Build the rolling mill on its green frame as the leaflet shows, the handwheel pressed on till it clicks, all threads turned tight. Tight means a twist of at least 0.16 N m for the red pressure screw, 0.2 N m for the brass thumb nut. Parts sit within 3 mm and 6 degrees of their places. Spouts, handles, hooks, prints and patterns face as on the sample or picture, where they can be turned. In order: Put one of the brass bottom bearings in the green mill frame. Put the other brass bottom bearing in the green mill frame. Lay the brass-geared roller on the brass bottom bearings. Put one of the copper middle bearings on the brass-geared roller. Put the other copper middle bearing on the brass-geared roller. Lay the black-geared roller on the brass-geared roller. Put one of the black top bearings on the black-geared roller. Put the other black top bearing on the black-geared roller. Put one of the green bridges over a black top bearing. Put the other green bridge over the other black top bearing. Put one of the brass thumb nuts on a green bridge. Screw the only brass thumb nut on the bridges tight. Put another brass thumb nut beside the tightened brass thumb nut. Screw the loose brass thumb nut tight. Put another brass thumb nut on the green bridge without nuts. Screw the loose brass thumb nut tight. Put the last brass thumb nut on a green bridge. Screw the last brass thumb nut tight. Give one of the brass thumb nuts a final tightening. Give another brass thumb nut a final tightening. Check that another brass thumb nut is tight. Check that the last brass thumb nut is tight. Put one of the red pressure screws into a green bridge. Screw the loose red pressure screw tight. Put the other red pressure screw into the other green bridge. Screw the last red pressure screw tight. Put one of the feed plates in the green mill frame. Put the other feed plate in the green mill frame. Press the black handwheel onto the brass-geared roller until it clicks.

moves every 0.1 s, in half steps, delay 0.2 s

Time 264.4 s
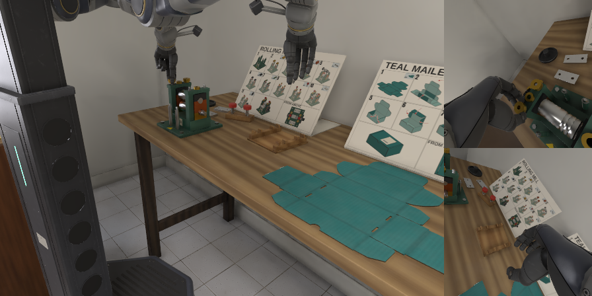C524 R545540460500600500527500596044t515517624i522576626m504576626r487576621l473578609e510483363 L454558537501600500523500403017t515469624i524437625m506436624r490457556l478458551e403486558

L496502499500520500500e491484498
L498502499500536500500
L498502501500564500500t501486496e448476507
L498502501498592499500e412466505
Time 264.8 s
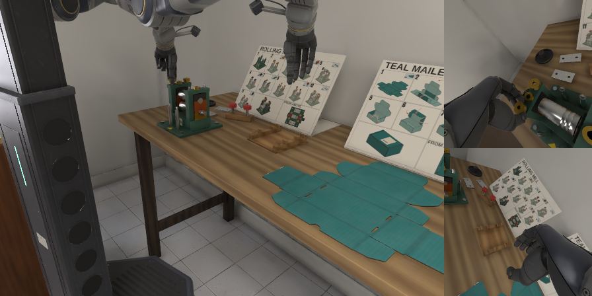C524 R545540460500600500527500596044t515517624i522576626m504576626r487576621l473578609e510483363 L454558537500600500507500400017t515469624i524437625m505436624r490457556l478458551e401482559

L498502499498604499500i499507499m501505499e389464499
L498504499499604498500m501504499
L498502499499598498500e374508489
L498502499499590498500e381536485
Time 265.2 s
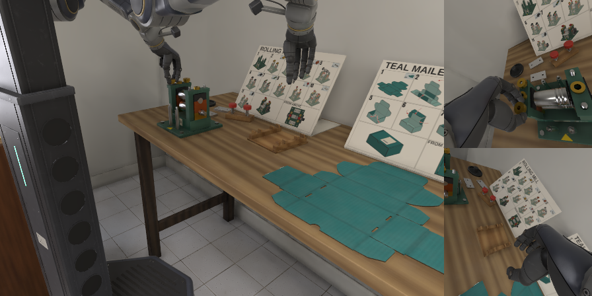C524 R545540460500600500527500596044t515517624i522576626m504576626r487576621l473578609e510483363 L453558537500600499440499420018t515469624i524437625m506436625r490457556l478458551e379475559

L499504498499580498500e408532484
L499502498501570498500e435520484
L499502498499562498500e457516488
L499504498499560498500e474506491
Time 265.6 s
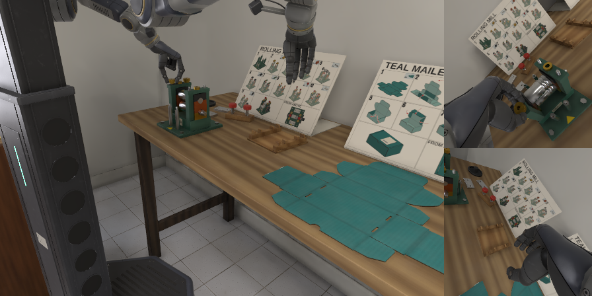C524 R545540460500600500527500596044t515517624i522576626m504576626r487576621l473578609e510483363 L453558537500600499405499468018t515469624i524437626m506436625r490457556l478458551e359480556

L499502498499558498500
L499502498500556500500
L501502498500556500500
L499502498499560498500
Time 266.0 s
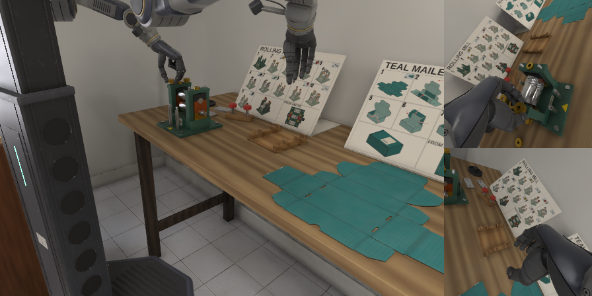C524 R545540460500600500527500596044t515517624i522576626m504576626r487576621l473578609e510483363 L453558537499600500401499510018t515470624i524437626m506436625r490457556l478458551e356480555

L499502498499572498500
L501502498499584498500e536572516
L501502498499594498500
L501502496500602500500e584536523
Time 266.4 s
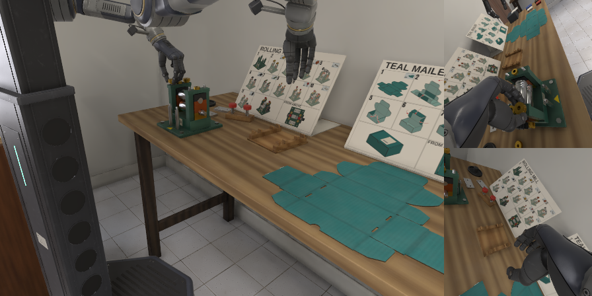C524 R545540460500600500527500596044t515517624i522576626m504576626r487576621l473578609e510483363 L453558537500600500419500559018t515470625i524438626m506436625r490457556l478458551e358496557

L501502496500604500500e601516522
L501502496500606500500
L501502496499606498500e607498510
L501502496498604501500
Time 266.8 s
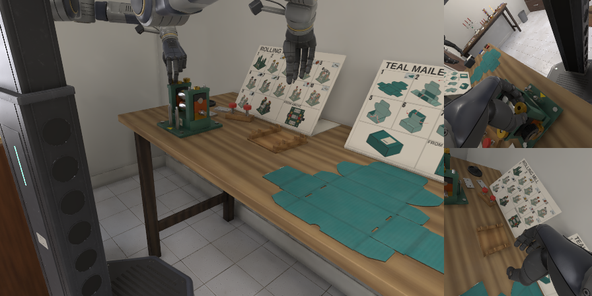C524 R545540460500600500527500596044t515517624i522576626m504576626r487576621l473578609e510483363 L453558537500600500473500596018t516470625i524437626m506436625r490457556l478458551e371500560

L501500496500592500500e589494497
L500500494500574500500
L498502494500546500500e544490495
hold
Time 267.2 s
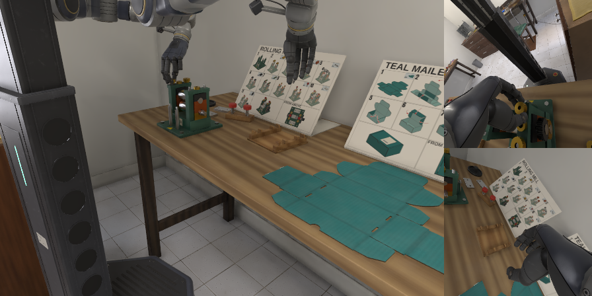C524 R545540460500600500527500596044t515517624i522576626m504576626r487576621l473578609e510483363 L453558537500600500547500588018t516470625i524437626m507437625r490457556l478458551e395499561

hold
Lt497485495i499507497m500503499
L499500496t498487496i499506498m500502499
L499496496498498501500t499495499i499503500m500501500
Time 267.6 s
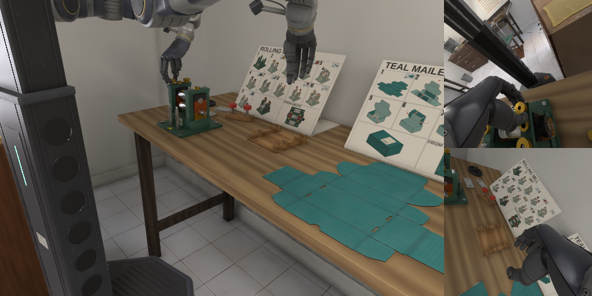C524 R545540460500600500527500596044t515517624i522576626m504576626r487576621l473578609e510483363 L453558537500600500554500584018t517470625i524437626m506437624r490457556l478458551e397497560

L499488496500494500500t500501500i500500501m500499500
L497484497500482500500t500502500i500498500m500499500
L498484499500468500500t500503500i500497500m500497500
L496492499500442500500t500503500i500496499m500496500e449504505
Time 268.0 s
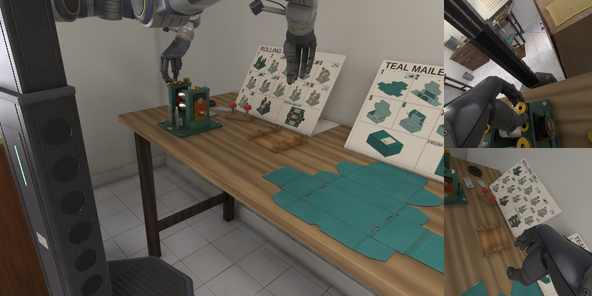C524 R545540460500600500527500596044t515517624i522576626m504576626r487576621l473578609e510483363 L454556537500600500548500588022t517472625i524436626m507436625r490457556l478458551e395497561

L496498501500412500500t500504500i500495499m500496500r500502503l500502502e418506504
L496500501499398498500t499503499r500503504l501503503
L496500499499394498500t499501500r500502506l501502505e395502491
L496498499500394500500
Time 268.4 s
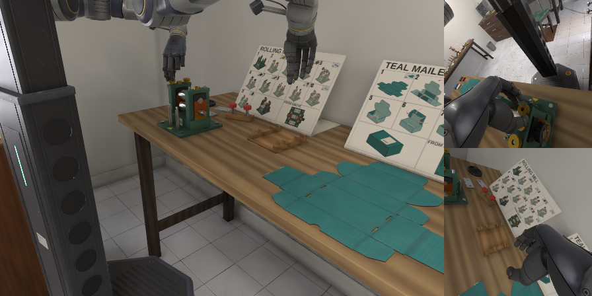C524 R545540460500600500527500596044t515517624i522576626m504576626r487576621l473578609e510483363 L454556537500600500491500600030t516476625i524431625m507431625r490459559l478460553e379499561

L498498499500394500500t499500500m500499500e404480478
L499498498499398498500r500500502l500500502
L498500499499404498500r500500502e439448476
L498500499500414500500r500500502l500500502
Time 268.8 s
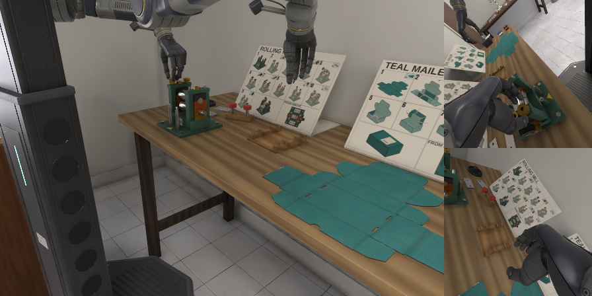C524 R545540460500600500527500596044t515517624i522576626m504576626r487576621l473578609e510483363 L453555537500600500423500563031t515476624i524430625m507430625r490460563l479461557e359494557

L498500499500428500500r500500502
L499500498500438500500r500500502l500500502e500454492
L499498498500442500500e495494497
L498498499500438500500e501522504
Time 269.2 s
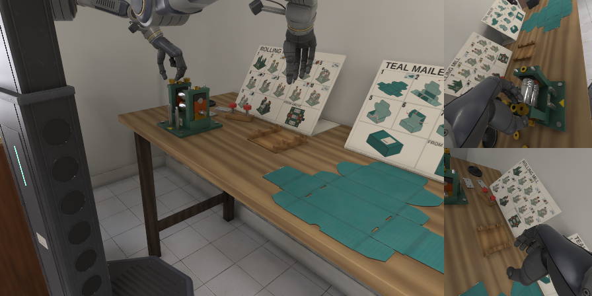C524 R545540460500600500527500596044t515517624i522576626m504576626r487576621l473578609e510483363 L453556537499600500401499512031t515476624i524430625m507430625r490460566l478461559e355480554

L498498499500434500500
L500498500501432498500l501500500
L501500502501424498500
L501498502500412500500e577538529
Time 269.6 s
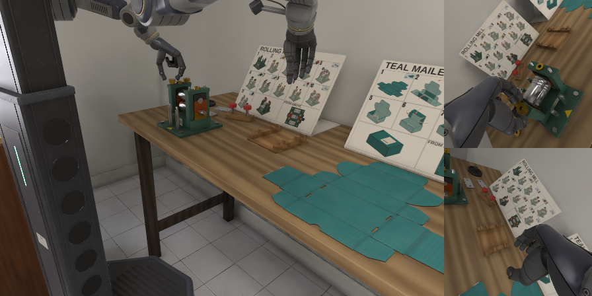C524 R545540460500600500527500596044t515517624i522576626m504576626r487576621l473578609e510483363 L453556537500600500406499465031t515476624i524430625m507430625r490460566l478461560e357486556

L500498500500402500500
L502498499502396499500e637532524
L500500500501392502500e645516511
L498500499501392502500e637476497
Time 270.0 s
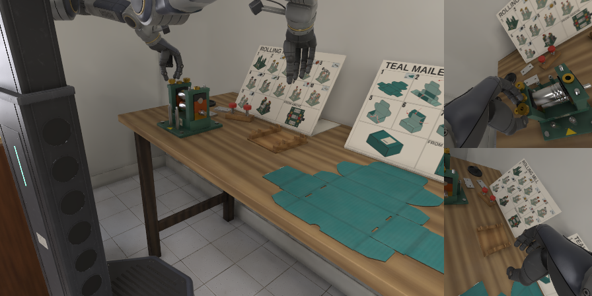C524 R545540460500600500527500596044t515517624i522576626m504576626r487576621l473578609e510483363 L453555537501600499452500412031t515476624i524430625m507430625r490460566l479461560e378495561

L498502499501408504500e611452488
L498508499501436504500e573462487
L498510499501464502500e539480491
L496506499500486500500
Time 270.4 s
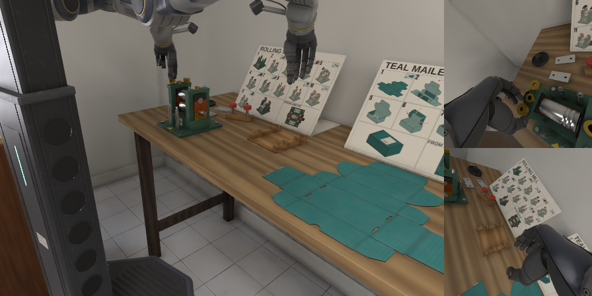C524 R545540460500600500527500596044t515517624i522576626m504576626r487576621l473578609e510483363 L454556537500600500517500401031t515476624i524430625m507430625r490460566l479461560e401489559

hold
hold
hold
Lt500495500i500504500m500504500
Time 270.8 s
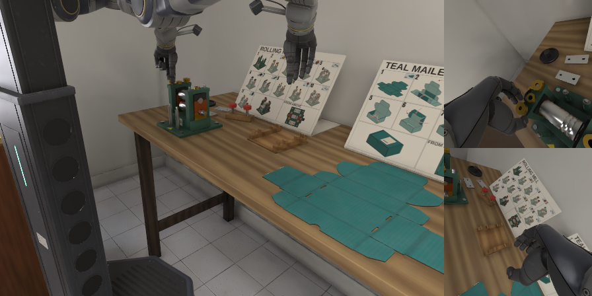C524 R545540460500600500527500596044t515517624i522576626m504576626r487576621l473578609e510483363 L453557537500600500523500403031t515476624i524430625m507430625r490460566l479461560e403488559

hold
Li500504500m500504500
Lt500496500i500504500m500504500
Lt500496500i500504500m500504500
Lt500501500i500505500m500499500
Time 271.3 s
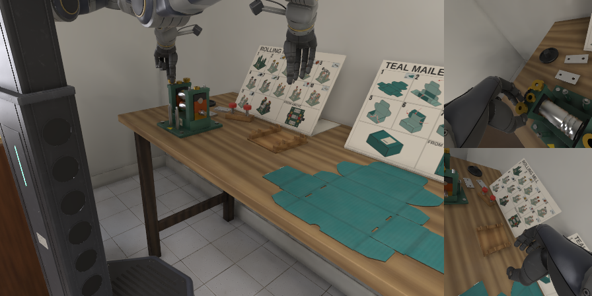C524 R545540460500600500527500596044t515517624i522576626m504576626r487576621l473578609e510483363 L453557537500600500523500403022t515472624i524434625m507434625r490460566l479461560e403488559

Lt500496499i499501500m500501500
Lt501490497i499503498m499504498r500500498l500500498
Lt501489497r500500497l501500497
Li499504499r500500497
L496498501500502500500i499505499m500504499r500500497l501500497
L496498501500506500500t501490498r500500497e498484499
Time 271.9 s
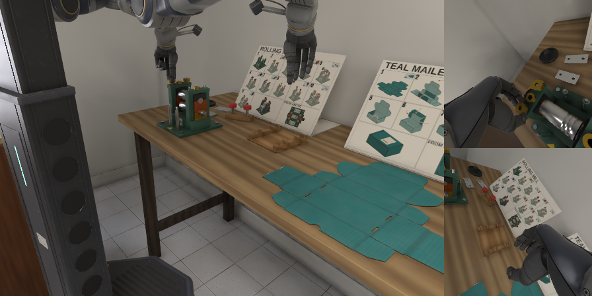C524 R545540460500600500527500596044t515517624i522576626m504576626r487576621l473578609e510483363 L453557537500600500522500403019t515470624i524436625m506436625r490460564l479461558e403488559

L496498501500514500500m500505499r500500497l500500498e495466497
L496498501500526500500t501488497i499505499r500500497l500500498e487464498
L496498501499548498500m500505498l500500498
L498498501499578498500t499486496i499506498r500499497l500499498
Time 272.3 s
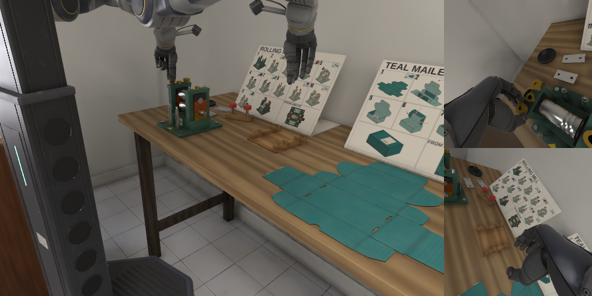C524 R545540460500600500527500596044t515517624i522576626m504576626r487576621l473578609e510483363 L453557537500600500514500401019t516470624i524436625m506437625r490460560l479461555e401482558

L498500501499598498500
L498498501500604500500l500499499e382472495
L496498499500598500500r499499499l500499499e374490489
L498498499499590498500e376520484
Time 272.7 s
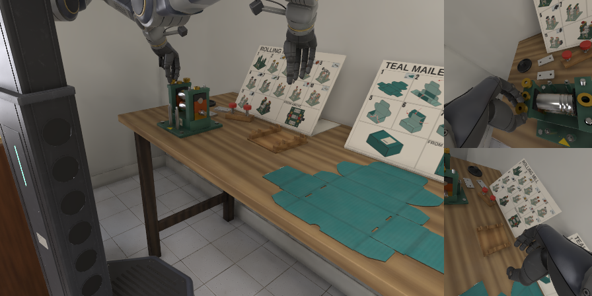C524 R545540460500600500527500596044t515517624i522576626m504576626r487576621l473578609e510483363 L453557537500600499455499411018t516470624i523437625m506437625r490459557l479460552e381477559

L498500501499584498500e396520481
L498498501499572498500m500506498r500499499l500499499e423514481
L498498501499562498500e454510485
L500500500499556498500e466504489
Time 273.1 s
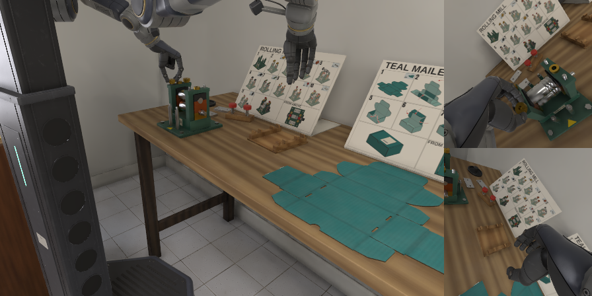C524 R545540460500600500527500596044t515517624i522576626m504576626r487576621l473578609e510483363 L453557537499600500410499457018t516469624i524436625m506436625r490458557l478459552e360480556

L500500500499556498500e479510494
L498498501500556500500
L500498500500558500500
L500498500500560500500e498546507
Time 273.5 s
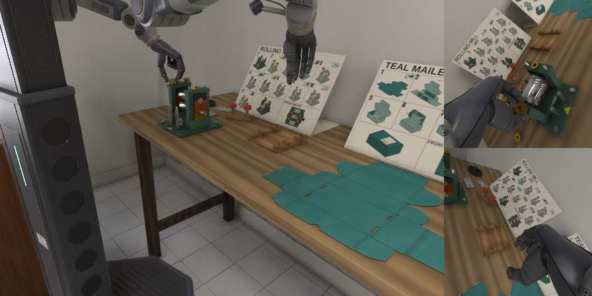C524 R545540460500600500527500596044t515517624i522576626m504576626r487576621l473578609e510483363 L453557537500600500400500499018t516469624i524436625m506436625r490458556l478458551e355482554

L499498498499568498500
L499498498499582498500t498487496m500505498r500499500e525570515
L499498498500592500500
L499498498500600500500e576542523
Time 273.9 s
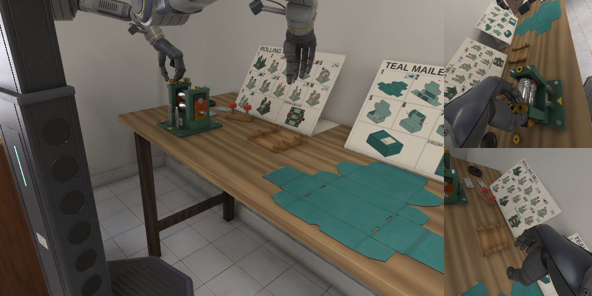C524 R545540460500600500527500596044t515517624i522576626m504576626r487576621l473578609e510483363 L453557537500600500411500545018t516469624i524436625m506437625r490458556l478458551e356494556

L499498498500604500500
L499498496500606500500e602506520
L499498496502606501500
L499498496502606501500e606490506
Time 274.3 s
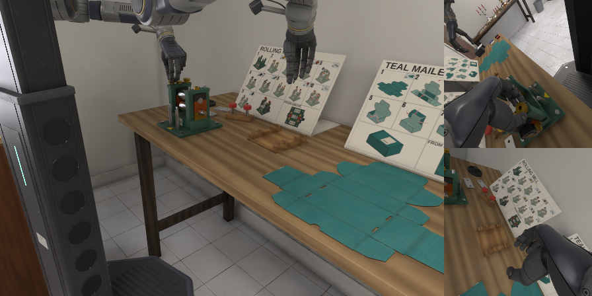C524 R545540460500600500527500596044t515517624i522576626m504576626r487576621l473578609e510483363 L453557538501600499465501594018t516469624i524436625m506436625r490457556l478458551e374500561

L499498496501598502500
L497498497501582502500e580486495
L497498497501558502500
L497496497501528502500
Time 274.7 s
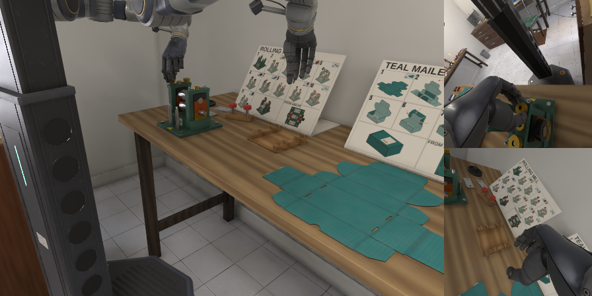C524 R545540460500600500527500596044t515517624i522576626m504576626r487576621l473578609e510483363 L453557538501600499538500593018t516470624i524436625m506436625r490457556l478458551e393498561

hold
L497498497502502501500t497487496
hold
hold
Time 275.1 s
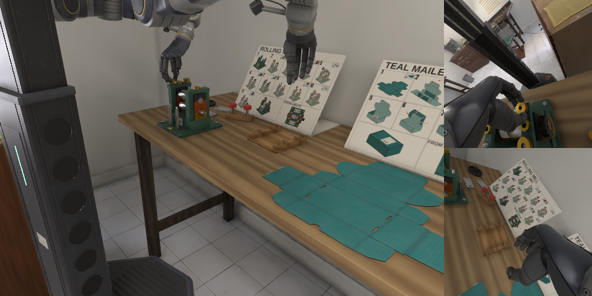C524 R545540460500600500527500596044t515517624i522576626m504576626r487576621l473578609e510483363 L453557538501600499554501584018t515470624i524436625m506436625r490457556l478458551e396498560

hold
Le499524498
Le501536498
L497496497t499491498i500504499m500504499e497534497
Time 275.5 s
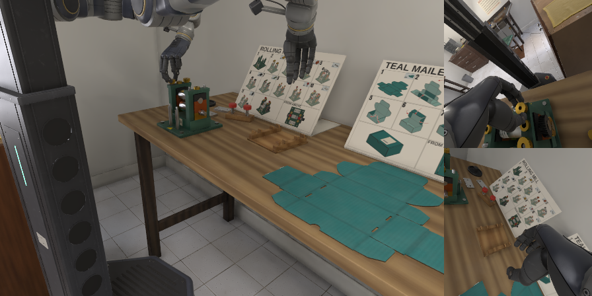C524 R545540460500600500527500596044t515517624i522576626m504576626r487576621l473578609e510483363 L453557538501600499554500584018t515469624i524436625m506436625r490457556l478458551e396500560

L497492497501496502500t500498500i500501500m500501500
L497490497502488501500t500501500i500499500m500499500
L497490497502478501500t500502500i499497500m500497500
L497492497500460500500t500503500i500496500m500496500
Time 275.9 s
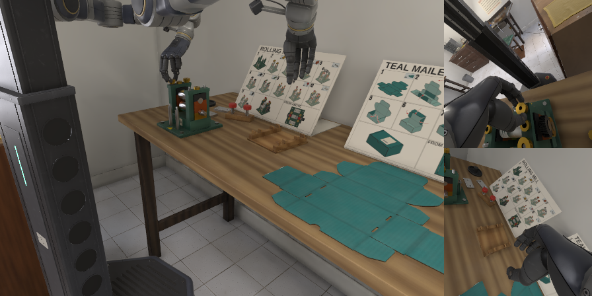C524 R545540460500600500527500596044t515517624i522576626m504576626r487576621l473578609e510483363 L453557537500600499552501585020t514471625i524436625m506436625r490457556l478458551e395504560

L496496499500428500500t500505500i500496500m500496500e440512503
L496498501500404500500m500497500r500500503l500501501
L496500501500396500500t501502500r500502506l501502505e402516494
L496500499500394500500i500499500r500501504l500501504
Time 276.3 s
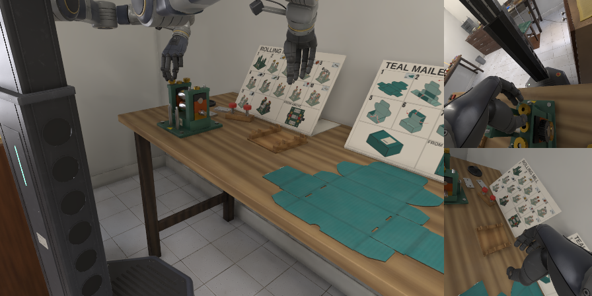C524 R545540460500600500527500596044t515517624i522576626m504576626r487576621l473578609e510483363 L454555537500600500513500599028t514475625i524432625m506432625r490457556l478458551e382507561

L496500499500394500500r500502505l501502504e400506480
L498498499500396500500l501502503
L498498499500398500500r500502503l501501503e420484476
L499500498501402498500r500500502
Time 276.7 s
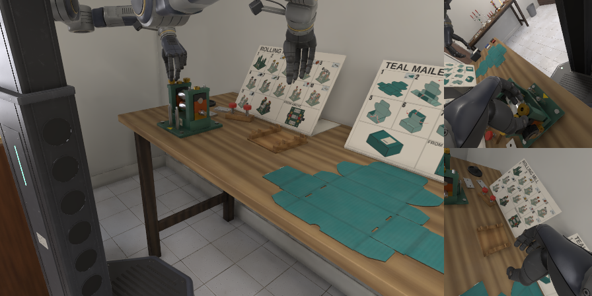C524 R545540460500600500527500596044t515517624i522576626m504576626r487576621l473578609e510483363 L453556537499600500438500578030t515476625i524431625m506431625r490459563l479461556e361508557

L499498498499414498500r500500502
L499498498499422498500l500500501
L498500499500426500500e493482498
L498500499500426500500
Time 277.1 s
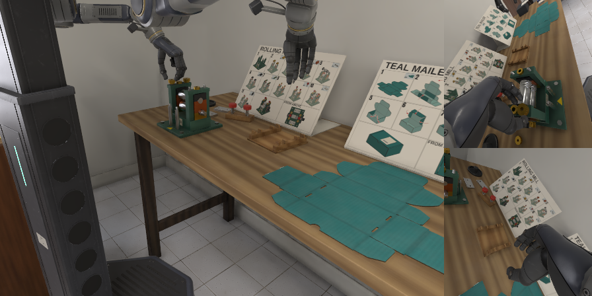C524 R545540460500600500527500596044t515517624i522576626m504576626r487576621l473578609e510483363 L453555537500600500402500520030t515476625i524430625m506431625r490460566l479461558e351501554

L500500500500424500500l500499501
L500498500500420500500
L500498500500412500500
L500498500500404500500
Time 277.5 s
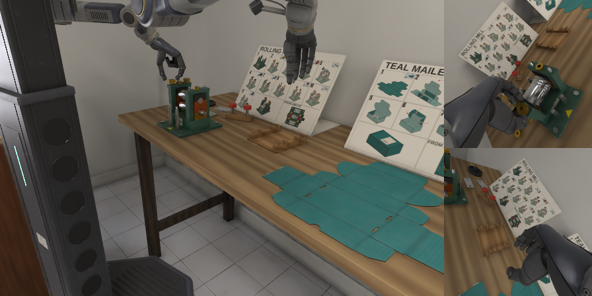C524 R545540460500600500527500596044t515517624i522576626m504576626r487576621l473578609e510483363 L453556537499600500404500472030t515476625i524430625m506431625r490460566l479461559e353502555

L500498500500396500500e630530524
L500500500501392502500e644502520
L498500499501392502500e645462509
L498500499503400503500e624440503
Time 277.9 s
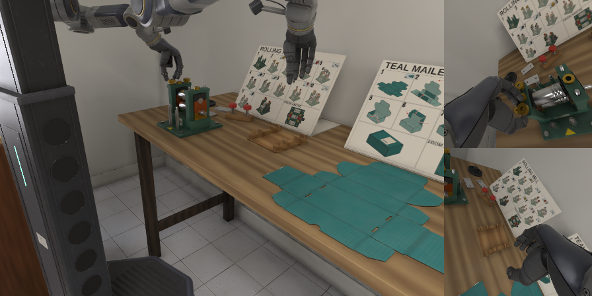C524 R545540460500600500527500596044t515517624i522576626m504576626r487576621l473578609e510483363 L453555537501600499446499416030t515476625i524430625m506431625r490460566l479461560e373509559

L498504501503426503500e586452495
L498510501501454502500e546476495
L496508499500476500500e518490499
hold
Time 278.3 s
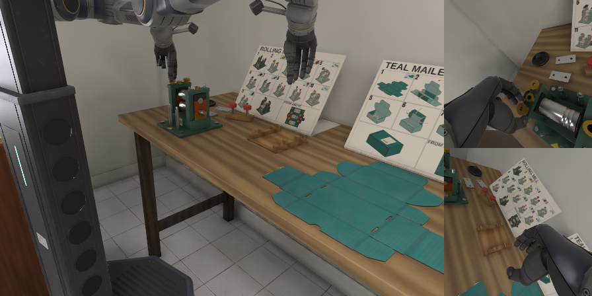C524 R545540460500600500527500596044t515517624i522576626m504576626r487576621l473578609e510483363 L454557537500600500516500401030t515476625i524430625m506431625r490460566l479461560e400500560

hold
hold
Lt500494500i500504501m500505500
hold
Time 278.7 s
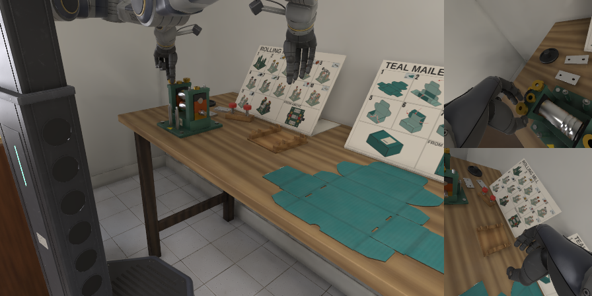C524 R545540460500600500527500596044t515517624i522576626m504576626r487576621l473578609e510483363 L453557537501600500523500403030t515476625i524430625m506431625r490460566l479461560e401499559

Lt500494500i500505500m500505500
Lt500495500i500507500
Lt500500499i500507500m501500500
Lt500495498i500502499m500502499
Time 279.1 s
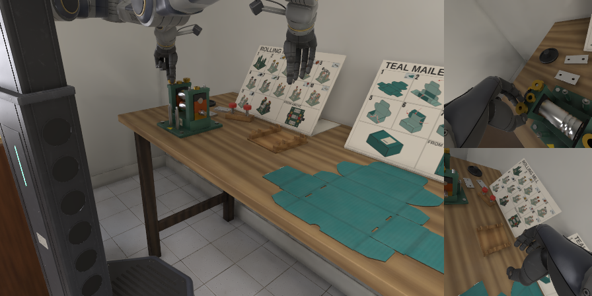C524 R545540460500600500527500596044t515517624i522576626m504576626r487576621l473578609e510483363 L453557537500600500523500403021t515471625i524435626m506435626r490460566l479461560e401499559

Lt501489497i499504498m500505498r500500498l500500498
Lt501487497m500506498r500500497l501500497
L498498499500502500500i499505498r500500497
L498498501500504500500t500489497r500500497l501499497e500488500
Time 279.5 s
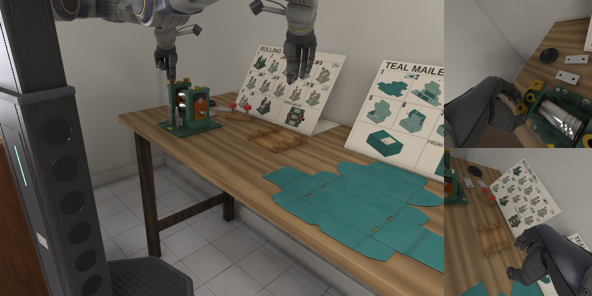C524 R545540460500600500527500596044t515517624i522576626m504576626r487576621l473578609e510483363 L453557537500600500523500403019t515470624i524436626m506436625r490460565l478461559e401499559

L496498501500510500500i499506498r500500497e496474501
L496498501500522500500r500500497l500500498e487450504
L498498501500538500500r500500497l500500498e475436505
L498498501500566500500t501488497l500500498e447440505
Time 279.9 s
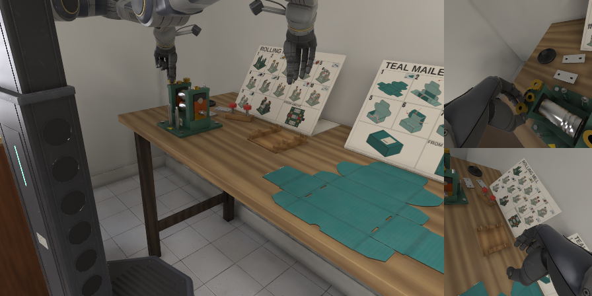C524 R545540460500600500527500596044t515517624i522576626m504576626r487576621l473578609e510483363 L453557537500600500514500401019t515470624i524436625m507436625r490460561l479460555e400493560

L496498501498592501500t501487497r500499497l500499498
L496498501499602498500t501486496i499506498m499506497l500499498
L498498501499602498500t501485495i499507498m499507497
L498498501499594498500r499499499l500499499e386474480
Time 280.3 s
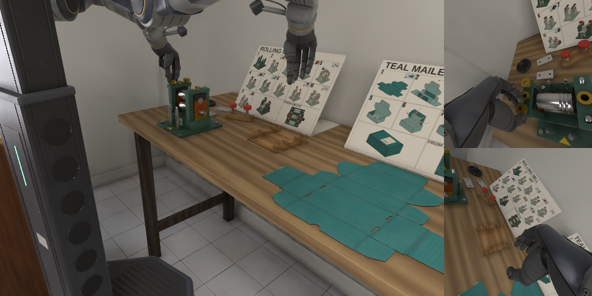C524 R545540460500600500527500596044t515517624i522576626m504576626r487576621l473578609e510483363 L453557537499600499462499407019t516470625i524436625m506436625r490459558l479459553e389485561

L498498501499586498500m500506498l500499499e403476475
L498498501499576498500r500499499e422492475
L498498501499566498500e444510481
L500498500499558498500e461514489
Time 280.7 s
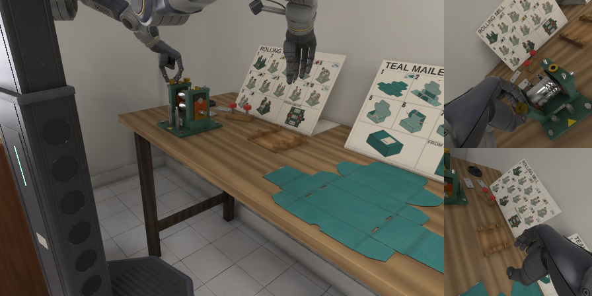C524 R545540460500600500527500596044t515517624i522576626m504576626r487576621l473578609e510483363 L453557537499600500409499458018t516469624i524436625m506436625r490458556l478458551e361479556

L500498500499556498500e477516492
L500498500500556500500e482528497
L500498500500556500500
L500498500499558498500e492560502
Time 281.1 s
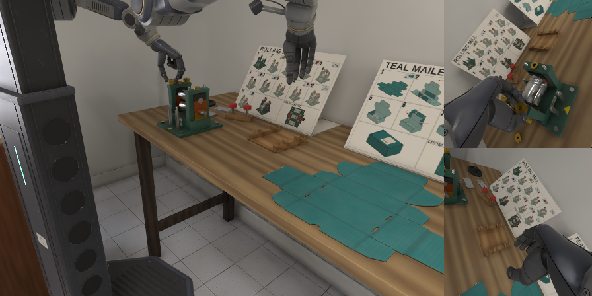C524 R545540460500600500527500596044t515517624i522576626m504576626r487576621l473578609e510483363 L453557537499600500400499495018t516470624i524436625m506436625r490458556l478458551e355482555

L499498498499564498500
L499498498500576500500
L499498498500586500500
L499498498500594500500e567536522
